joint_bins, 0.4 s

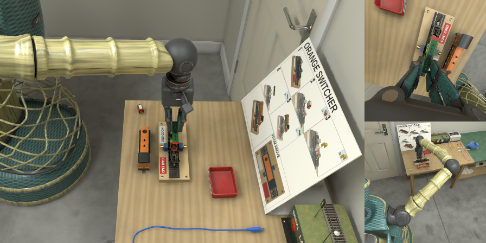R joints 131 49 45 95 116 77 -71, 775 -369 918, 0 1 -100, -97 -22 0, 16. Torso joints 475. Camera 871 -1079 1715, -7 67 -74, 98 18 7

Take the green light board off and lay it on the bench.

115 105 136 110 136 124 132 1 128
